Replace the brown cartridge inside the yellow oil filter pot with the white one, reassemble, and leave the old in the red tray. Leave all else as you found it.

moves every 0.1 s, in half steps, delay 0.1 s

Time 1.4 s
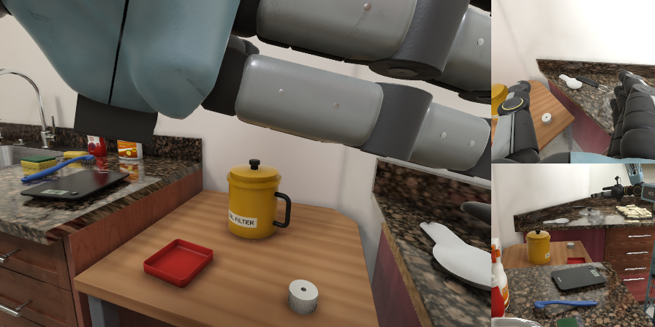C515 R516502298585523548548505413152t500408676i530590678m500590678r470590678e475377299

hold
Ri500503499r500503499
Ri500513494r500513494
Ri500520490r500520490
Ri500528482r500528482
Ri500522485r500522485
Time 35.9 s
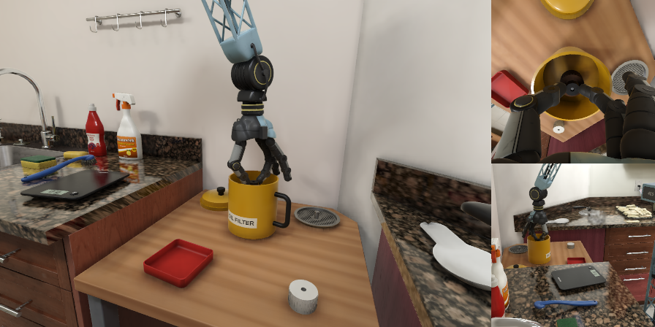C515 R504559418504600503584495554021t500476676i530596676m500520678r470596676e449394375

R505498496500392500500
R505498496498396501500
R506498498498396501500
R503500500500396500500
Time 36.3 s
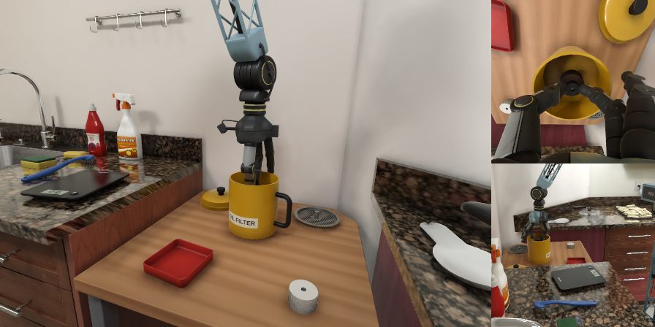C515 R504559418501600504518496598021t500476676i530595677m500520678r470595676e459395364

R503498500500398500500e546520444
R503498500500400500500
R504500502500400500500
R501500502500402500500
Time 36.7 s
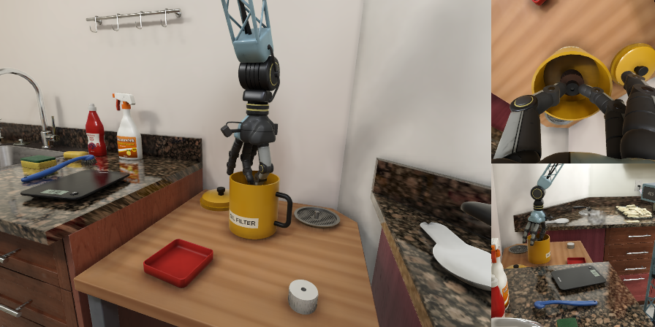C515 R504559418498600504444496583021t500476676i530595677m500520678r470595676e469399353

R501498502500406500500
R500500503500406500500
R500500503500406500500
R498498504500406500500
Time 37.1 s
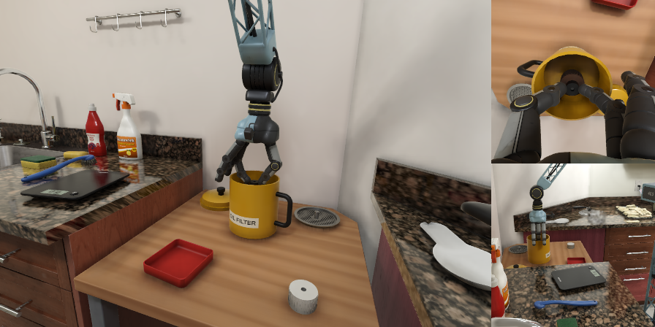C515 R504558418496600501403496524021t500476676i530595677m500520678r470595676e475404345

R497500503498406501500
R497500503498416501500
R498500501500452500500
hold
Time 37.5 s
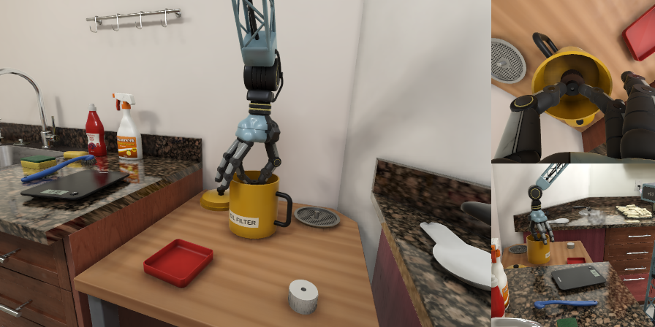C515 R504558418496600498409495459021t500476676i530595677m500520678r470595676e479410340

hold
Rt500511496m500486495r500499500
Rt500505499m500493498
Rt500499500m500500501r500501500
Rm500501500r500501500
R496500501500510500500t500499500
R497500500500520500500t500499500m500501499
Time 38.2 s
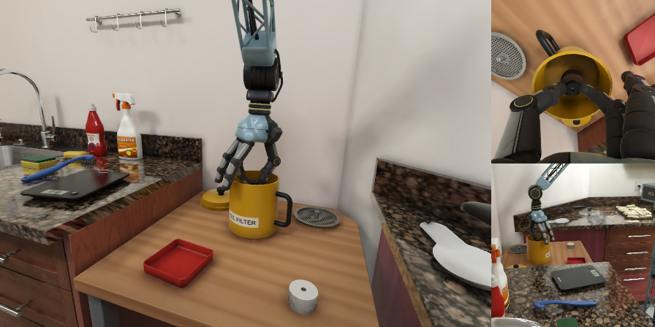C515 R504558418496600498409496459024t500475676i530595677m500522678r470596676e479409340

R497500500500536500500t500498500m500502500e498496504
R499500498500554500500t500495500i500506497m500505500r500505497
R500500497500574500500t500495499i500517491m500505500r500516491
R499500498500588500500i500523486r500519489
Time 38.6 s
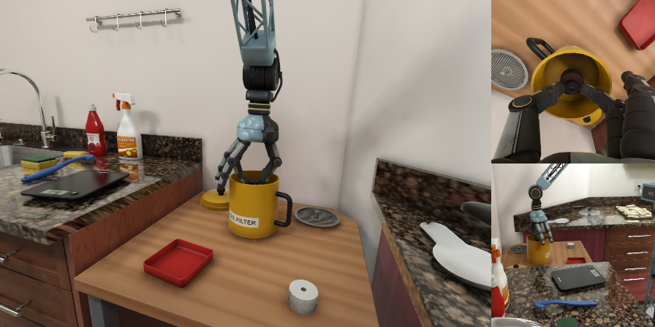C515 R504558418496600500400496491030t500471676i530597676m500525678r470598675e477407342

R500500500501594502500t500499500i500520486r500519488
R502498499501594502500i500512491m500501500r500514490
R500500497500596500500i500509493r500510492
R499500498500598500500
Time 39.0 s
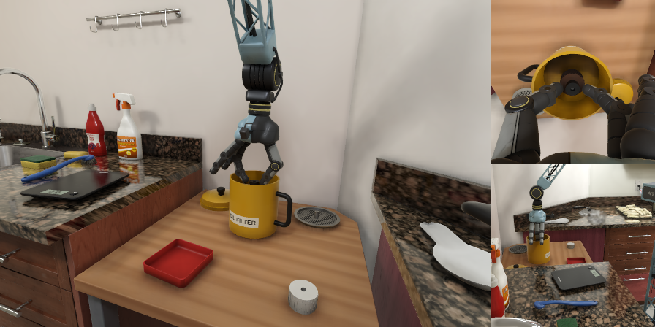C515 R504559418496600503414495551035t500469676i530618662m500527678r470618663e474403347

R497500500500598500500i500503497r500503497
R500498497500598500500r500502498
R499498498500598500500i500501499
R497500500500600500500
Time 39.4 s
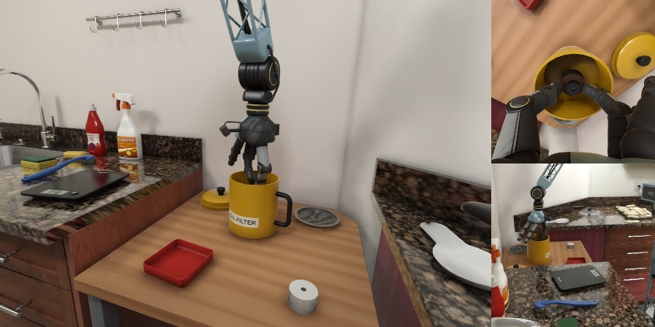C515 R504559418499600505473495596035t500469676i530623658m500528678r470624658e466397355

R498498501500602500500
R500498500500602500500
R500500500500602500500
R500502500500604500500
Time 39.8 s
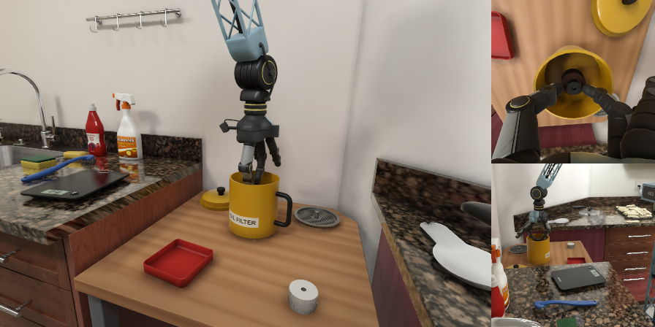C515 R504558418502600504549495587035t500469676i530625657m500528678r470624657e457394366

R498500501500606500500
R497500500500606500500e456504547
R498500501500604500500
R500500500500604500500
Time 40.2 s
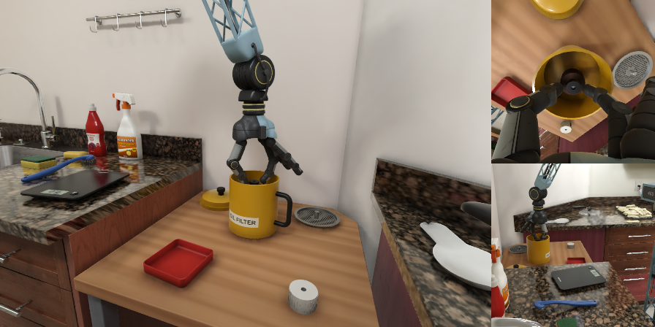C515 R504559418504600501597496525035t500469676i530625657m500528678r470624657e448395377

R498500501500604500500
R500500503500602500500
R500500500500598500500
R502500499500596500500
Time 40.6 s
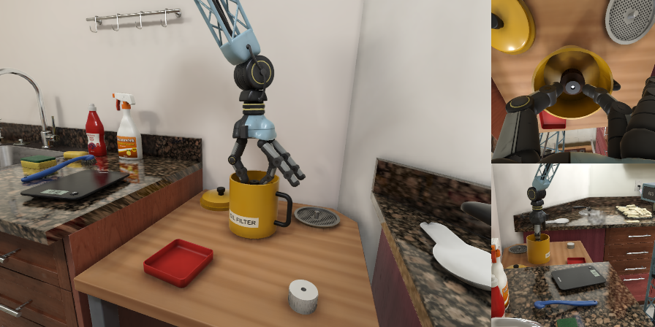C515 R504559418504600498585496448035t500469676i530625657m500528678r470624657e438398386

R501500502500596500500
R501500502500594500500
R500502500498594501500
R502500499500594500500
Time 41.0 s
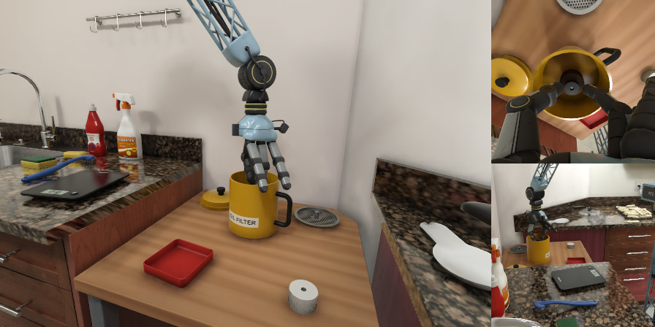C515 R505559418501600496528496404035t500469676i530625657m500528678r470624657e431403393

R500500497500594500500
R500500497500594500500e456546538
R500502497498594501500e433574554
R498502501498596501500e427588553
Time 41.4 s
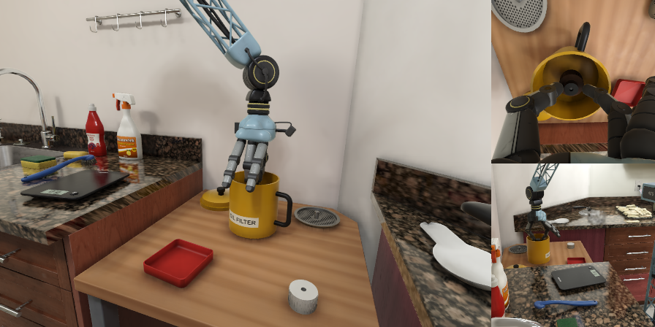C515 R505559417498600496457496410035t500469676i530625657m500528678r470624657e424410400

R500500503500582500500e438582541
R500500500502544499500
hold
hold
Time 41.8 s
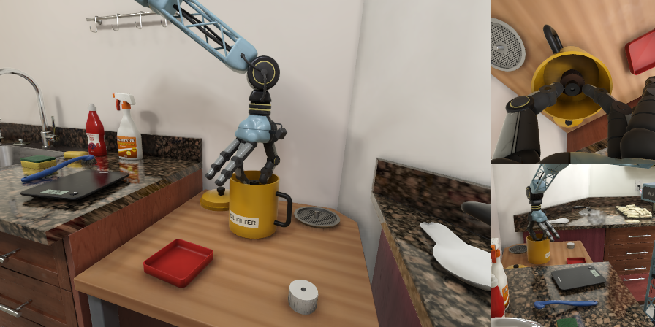C515 R505559418496600498415496447035t500469676i530625657m500528678r470624657e412425408

hold
Rt500503500m500498500
R498500501t500505500m500496500
Rt500505500m500496500
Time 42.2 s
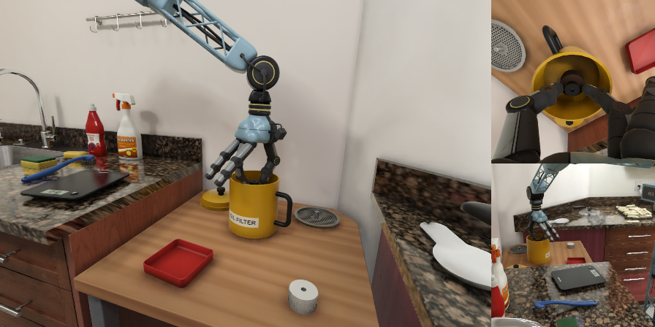C515 R505559417496600498415496447034t500470676i530625657m500527678r470624657e412425408

R498502501498498501500t500505500m500496500
R500502500498492501500t500502500m500496500
R500500500500482500500t500499500m500496500
R498500501500464500500t500501500m500499500e496498501
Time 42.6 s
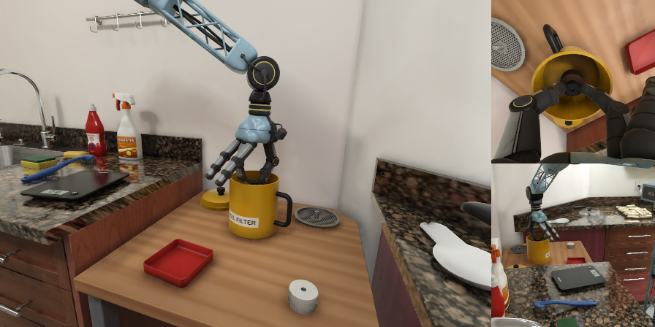C515 R505559418496600497418495443026t500474676i530625657m500523678r470624657e412425408

R497500500500446500500t500505499i500498502m500494498r500498502
R499502498500424500500t500511497i500493506m500487495r500493506e531448478
R499500498500406500500t500513496m500483494e565416456
R499498498500400500500i500493506m500485495r500492506e576412444
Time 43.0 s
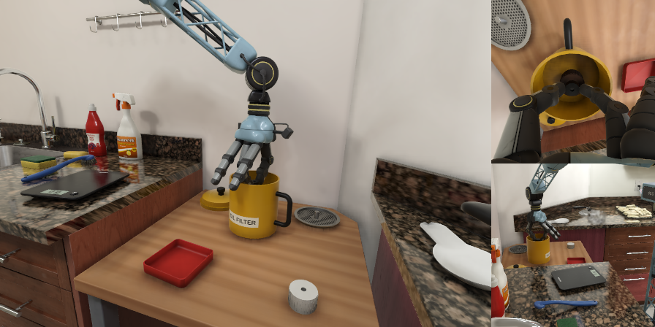C515 R505559418497600496445495417024t500474676i530623659m500521677r470623659e415421406

R498498501499402498500t500513496i500492506r500492506e559432451
R498498501499404498500i500492506r500492506
R497498500500404500500i500492506r500492505
R497498500500404500500i500492505m500484494r500492505
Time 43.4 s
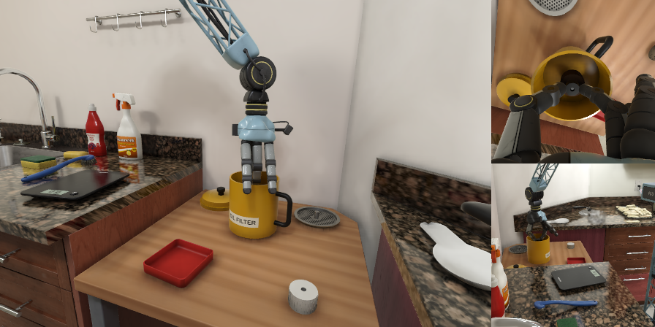C515 R505559418501600495517495402022t500475676i530613666m500521678r470613666e427406397

R497498497500404500500r500492505
R497498497500404500500i500497502r500492505
R497498497498404501500i500496502r500492505
R497498497498402501500
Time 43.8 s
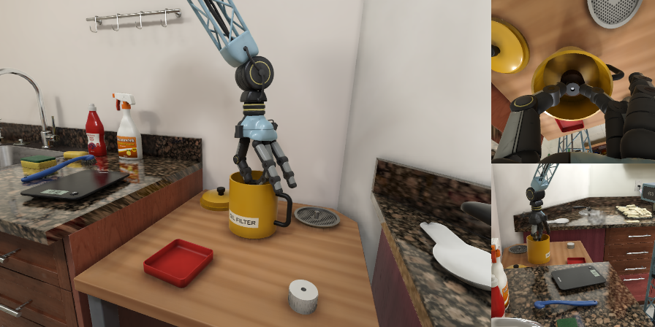C515 R505559418504600497584495445022t500476676i530606671m500521678r470602673e436399389

R500498497500400500500
R500498497500398500500i500497501r500499500
R500498497500396500500i500496502
R500498497500394500500
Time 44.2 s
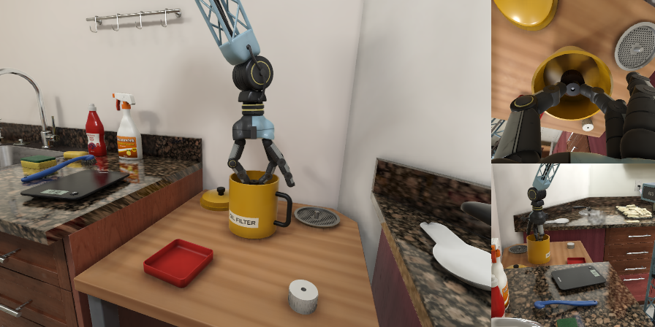C515 R504559418505600500598495519022t500476676i530601674m500521678r470598675e445395380

R502498496500396500500t500511496i500496502r500498501
R502498496500396500500
R502498496500396500500
R503498497500396500500
